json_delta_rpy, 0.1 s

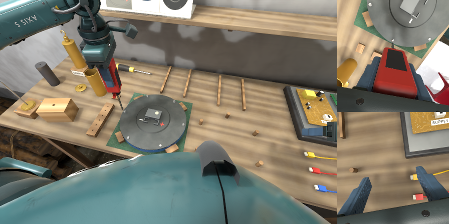R 412 -364 133, 49 4 -87, 9 -100 0, 76. L 413 276 210, -1 1 -100, -97 -25 0, 42. Base. Head 14 53. Camera 101 18 517, 58 15 -80, 24 -97 0

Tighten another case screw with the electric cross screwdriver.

{"left": {"position": {"x": 1.1, "y": -1.7, "z": -2.4}, "grip": 0.29}}
